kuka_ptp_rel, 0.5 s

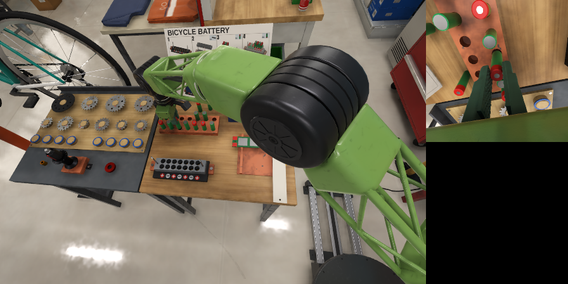R joints -4 55 63 0 61 -36, 1080 74 76, 1 0 -100, -64 77 0, 17. Torso joints 560. Camera 595 225 727, 41 -25 -88, -69 -71 -12

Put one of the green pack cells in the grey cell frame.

PTP_REL {A1 -4.67, A2 -4.67, A3 5.65, A4 -0.03, A5 -0.94, A6 4.68}
GRIP(9.7)
